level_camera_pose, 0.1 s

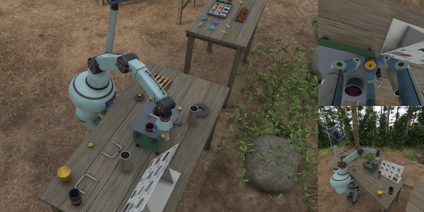R 90 1381 1116, 1 100 0, -64 1 -77, 34, tips 0 -26 147, 22 12 146, -22 12 146. Base. Camera 1575, 3 71 70, 100 -5 0
R522845529501600500436501423034t500500500i500500500m500500500 B500500500

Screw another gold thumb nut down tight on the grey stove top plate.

R523845529501600501480501402034m500499500
